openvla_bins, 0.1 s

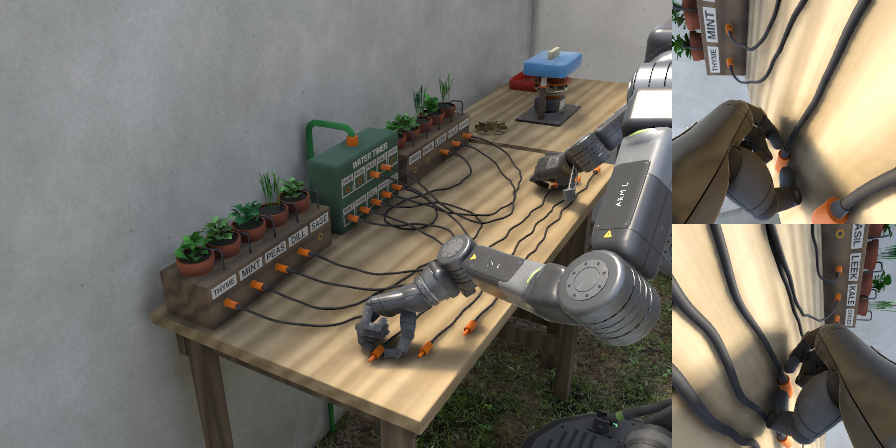R 564 -94 1749, 42 39 82, -83 -21 52, 11, tips 17 29 106, 17 66 108, 6 43 74, -10 40 66, -21 39 60. L 70 227 1164, -33 93 -16, 82 21 -53, 11, tips 17 -28 106, 17 -66 108, 6 -43 74, -10 -40 66, -21 -39 59. Base. Camera 1524, -6 -89 -44

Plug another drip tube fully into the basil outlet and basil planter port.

128 128 128 128 128 128 13 128 130 128 128 126 128 128 128 128 128 128 128 128 128 128 128 128 128 128 128 128 13 128 126 128 128 130 128 128 128 128 128 128 128 128 128 128 128 128 128
